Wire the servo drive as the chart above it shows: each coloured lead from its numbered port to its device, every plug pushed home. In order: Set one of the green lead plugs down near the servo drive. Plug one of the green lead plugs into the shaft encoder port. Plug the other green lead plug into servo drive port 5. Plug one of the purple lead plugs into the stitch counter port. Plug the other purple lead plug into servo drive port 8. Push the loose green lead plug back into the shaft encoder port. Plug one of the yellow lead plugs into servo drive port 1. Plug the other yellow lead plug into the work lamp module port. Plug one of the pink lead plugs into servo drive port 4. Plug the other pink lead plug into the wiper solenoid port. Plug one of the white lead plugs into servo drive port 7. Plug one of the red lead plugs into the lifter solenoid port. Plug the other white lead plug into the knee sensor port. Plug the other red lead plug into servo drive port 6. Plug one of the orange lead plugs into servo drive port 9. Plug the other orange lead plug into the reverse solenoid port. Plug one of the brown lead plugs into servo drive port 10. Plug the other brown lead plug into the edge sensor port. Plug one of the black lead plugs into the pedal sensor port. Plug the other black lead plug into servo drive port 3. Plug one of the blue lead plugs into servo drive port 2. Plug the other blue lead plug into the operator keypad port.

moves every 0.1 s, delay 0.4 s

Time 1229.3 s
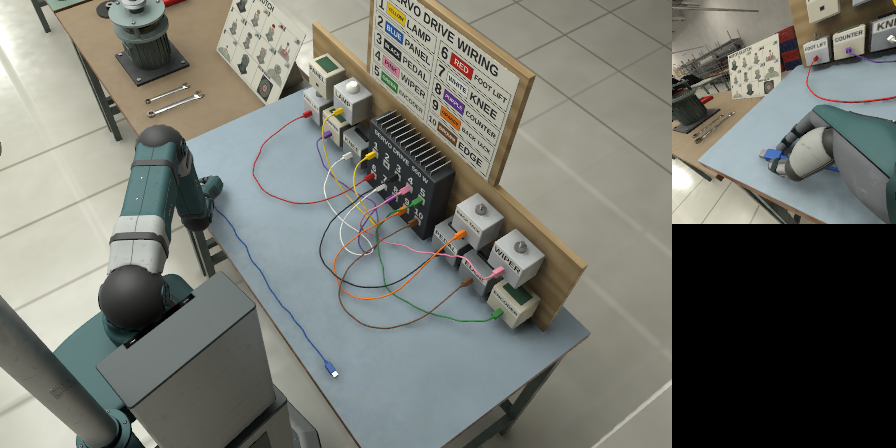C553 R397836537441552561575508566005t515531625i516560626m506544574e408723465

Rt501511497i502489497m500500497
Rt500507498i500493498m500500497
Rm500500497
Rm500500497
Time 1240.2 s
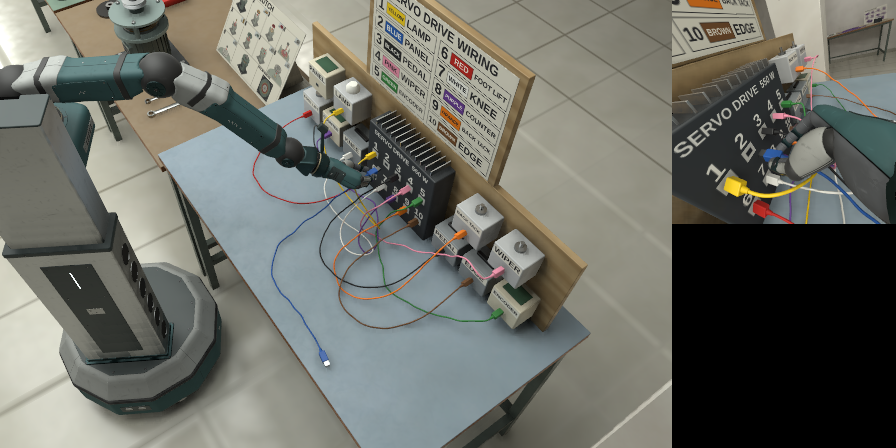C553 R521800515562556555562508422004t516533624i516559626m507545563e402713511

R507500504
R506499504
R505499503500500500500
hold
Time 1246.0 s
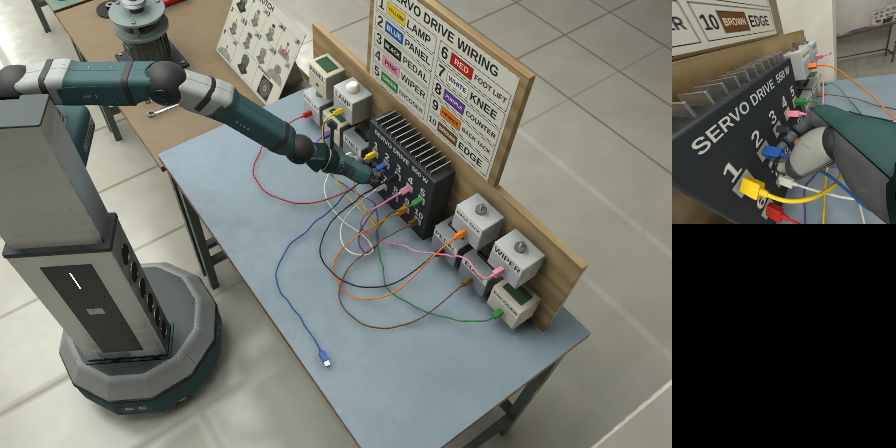C553 R527801520560557556564507424003t515533624i516559626m506544571e403721513

Rt504529487i506471486m500500497
Rt503529487i506470485m500500497
R500499501m500500497
R501499502
R503500504t504529487m500500497
R504500505
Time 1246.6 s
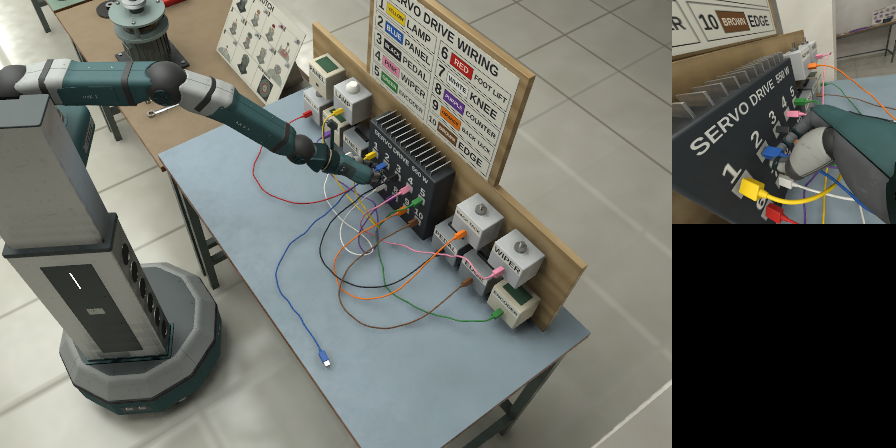C553 R527801520561557556564507424002t515534624i516559625m506544568e403721512

R505500507500499500500
R507500508m500501498
R507500508
R508499508
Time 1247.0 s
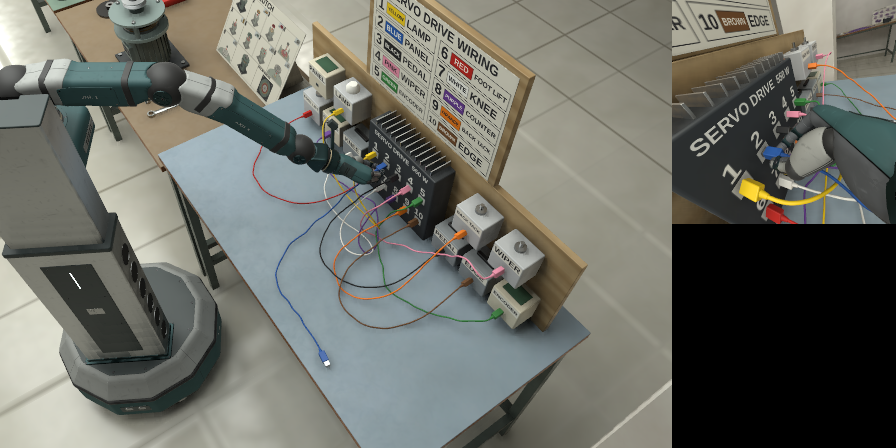C553 R527801520560557556564507424002t514535624i516559625m506544564e403722513

R509500509500499499500
R509500509
hold
hold
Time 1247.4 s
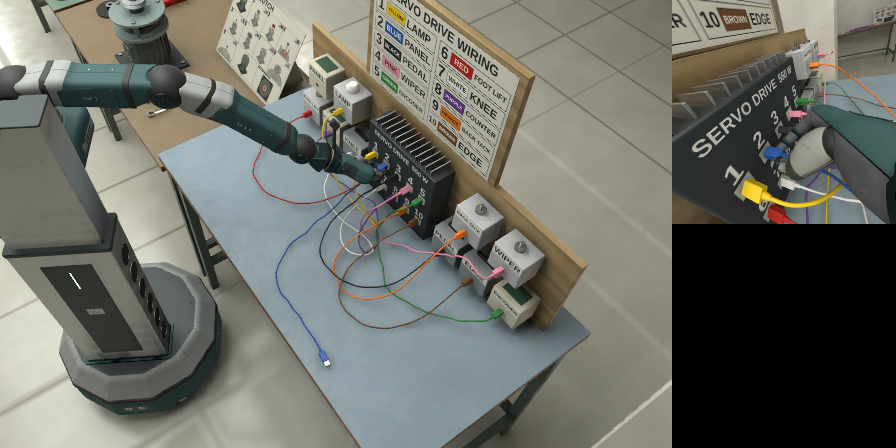C553 R528801521560557556564508424002t513535624i516559625m506545563e403724513

hold
R503500504t504515495i503484494
R499500501500500500500t501500500i500499500
R499501500t500498500i500502500
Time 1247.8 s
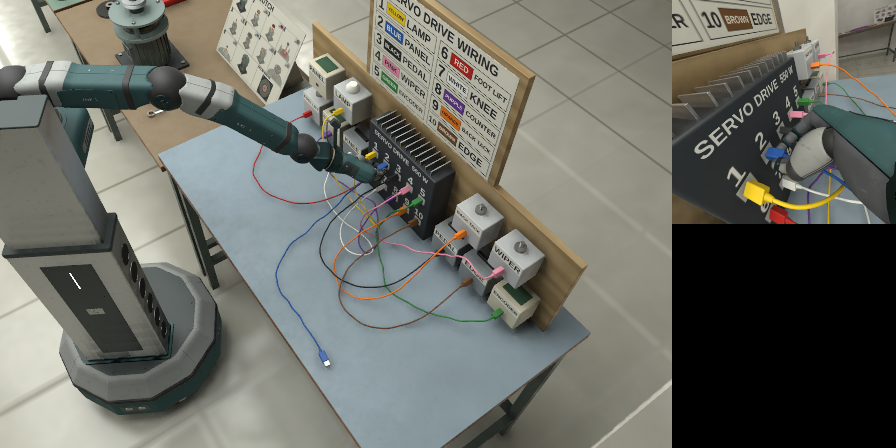C553 R529801521560557557565508424002t512534624i516559625m506545562e403724513

R498500500t499496500i499504500
R494496494500501499500t500493500i499506500m500500502
R487490489500502500500t502494500i500506499m500497504
R480487486500502500500m500500505
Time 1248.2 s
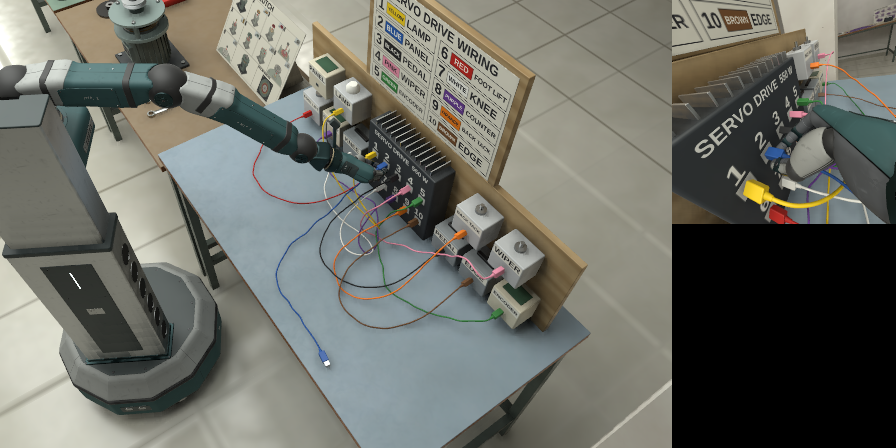C553 R528801521560557556564507424006t512532624i515562626m506545562e403722513

R474485486500502500500t502499500i500501500m500498506
R466485490m500500507
R457485494
R450486499497499501500m500501504
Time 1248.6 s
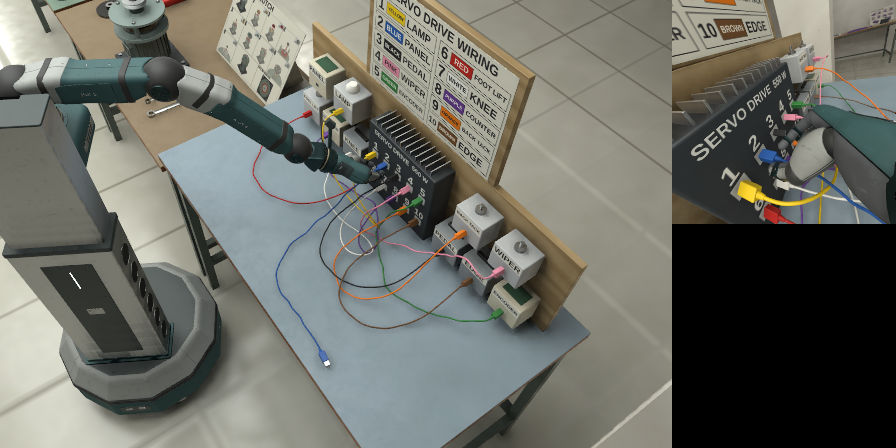C553 R523797517562556555563507423014t513526624i515567625m506543566e402713511

R446489504493496501500
R444495512484489502500t501500501
R443501520475483503500
R443505526470478503500t501500500
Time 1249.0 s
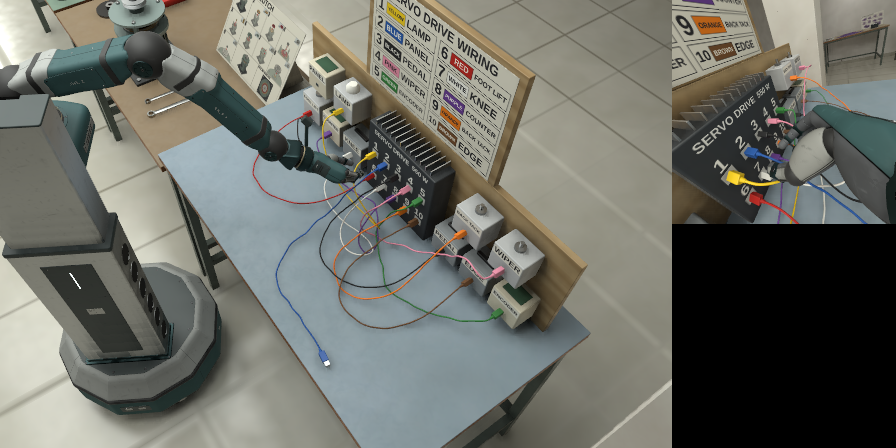C553 R505791513562557553562506422014t514526624i515568625m506543573e397694510

R443507528469476503500
R444509529469475503500
R446509528469475502500
R449510527471475501500
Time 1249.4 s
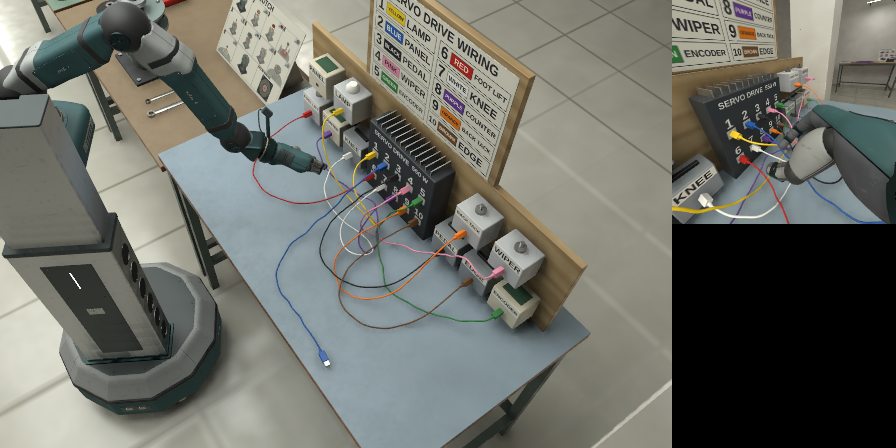C553 R480791519549575544578484439014t515526625i515567625m506543574e390680512

R452511526473476500500
R455512525475476500500
R458512524476477499500
R459512523477477499500
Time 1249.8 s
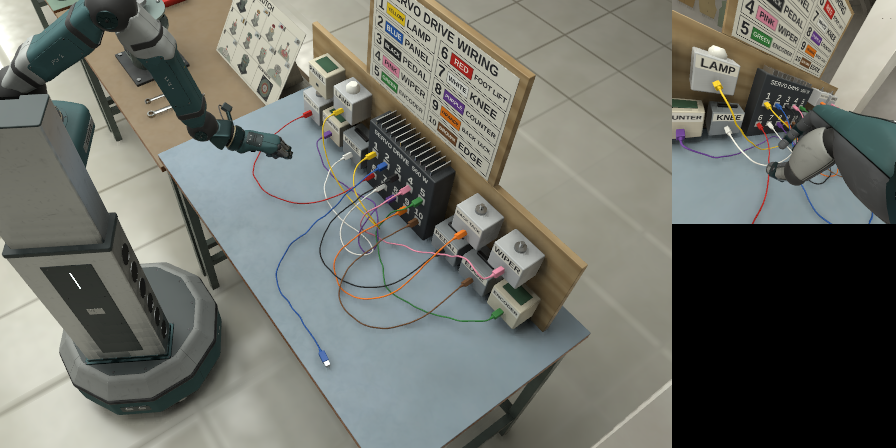C553 R456795529536591521593468482014t515526624i515567625m506543574e384673518

R460513523478477498500
R460513522479477497500
R461513522480477497500
R463512520481477497500
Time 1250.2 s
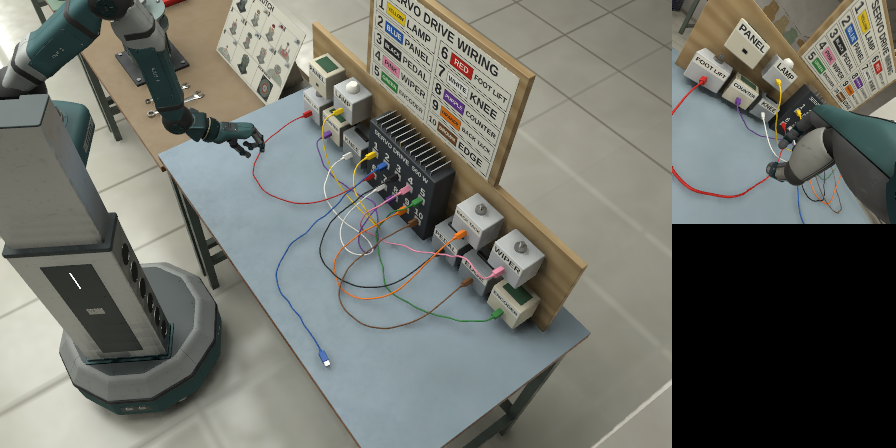C553 R438800537534594498591468526014t515526624i515567625m506543574e383672525

R465512518482478496500
R472509514487483497500
R481506510491489498500
R491503506496494499500
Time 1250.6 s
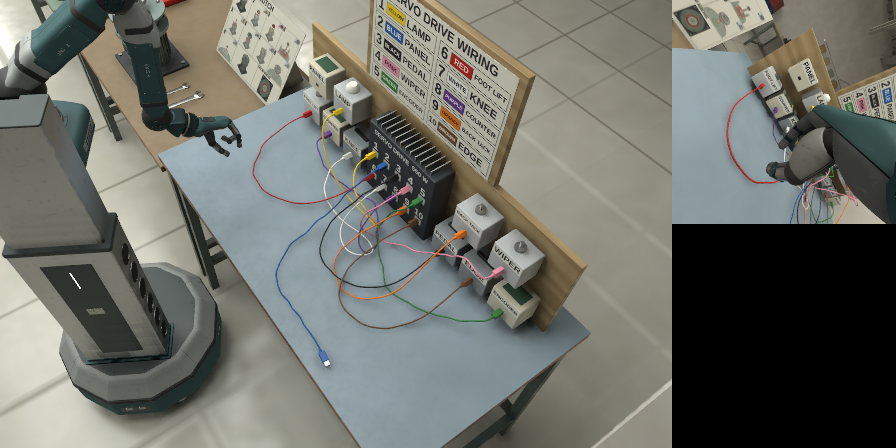C553 R422805545542589482574478564014t515526624i515567625m506543574e383675534

hold
hold
R500500500500500500500
hold
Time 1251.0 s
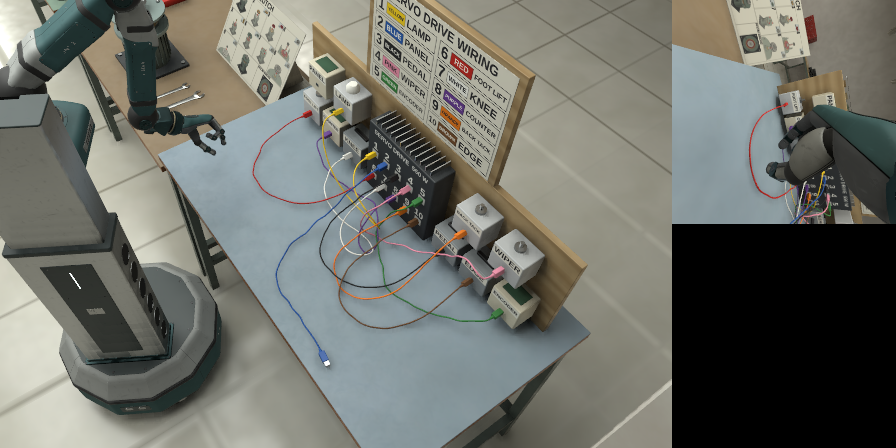C553 R413808549549584478560486579014t515526624i515567625m506543574e383678540

hold
R500496500e500496500
R500490500e500489500
R499483500e500483500
R500477500e498476499
R500475500e497474499
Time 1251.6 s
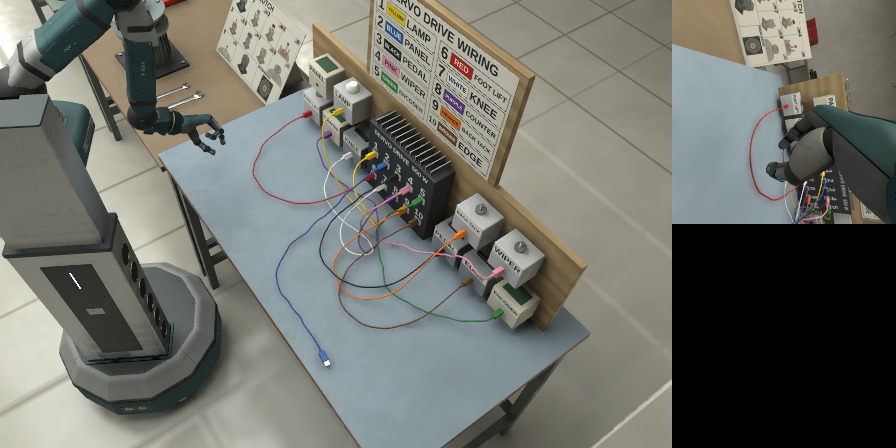C553 R413807549549584478560486579014t515526624i515567625m506543574e383678540

R500476500e497476499
R500480500e500480500
R500480500e500480500
R500480500e500480500
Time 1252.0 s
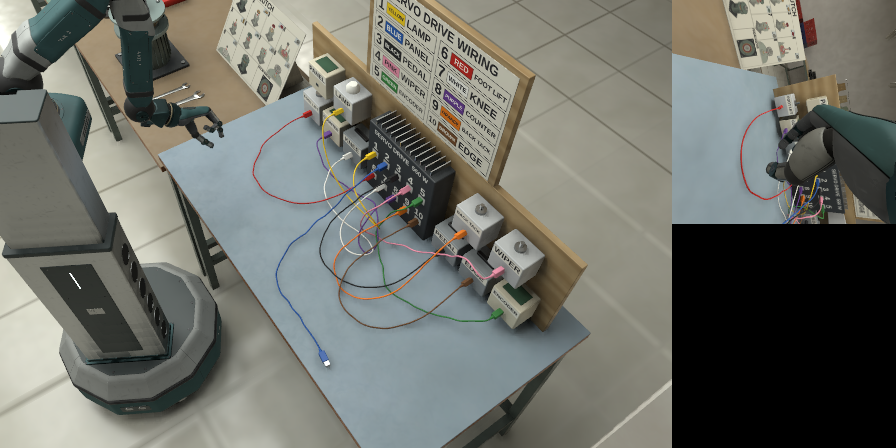C553 R413797549549584478560486579014t515526624i515567625m506543574e382668539

R500481500e501481500
R500481500e501481501
R500480500e500479500
R500481500e500481500
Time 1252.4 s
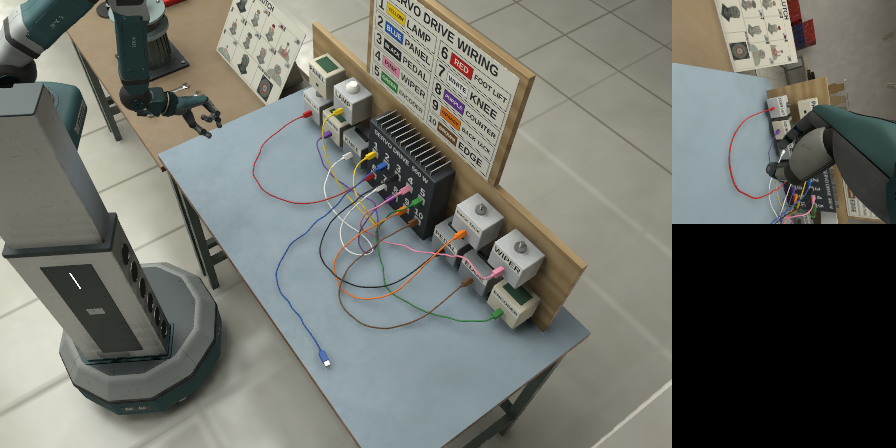C553 R413788549549584478560486579014t515526624i515567625m506543574e382659539

R500484500e502484501
R500490500e505491502
hold
hold
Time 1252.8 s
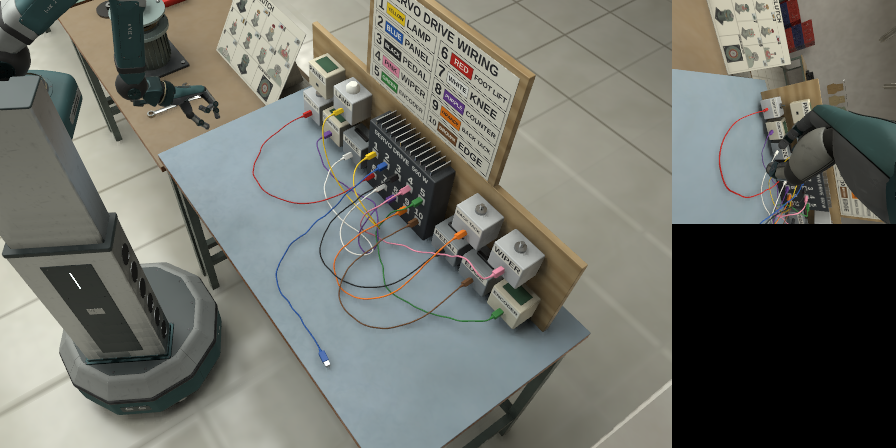C553 R413780549549584478560486579014t515526624i515567625m506543574e382651539

hold
hold
hold
B500500499
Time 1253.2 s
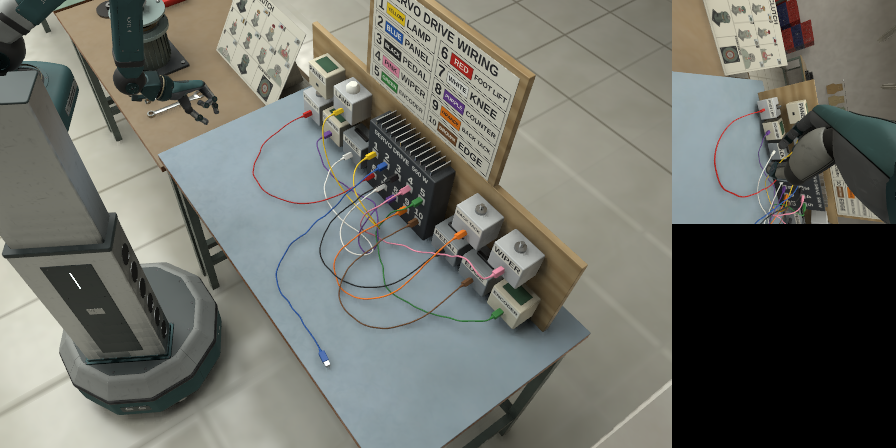C553 R413778549549584478560486579014t515526624i515567625m506543574e383648540

B498500495
B496500487
B493500478
R500500499 B490500470
R500500499 B488500462
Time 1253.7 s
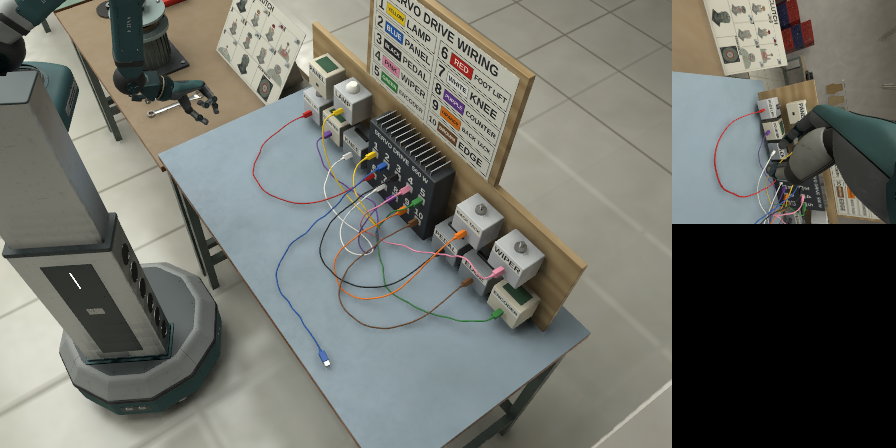C553 R413778549549584478560486579014t515526624i515567625m506543574e383648539

B486501454
B483501448
B481501441
R500499499 B479502434
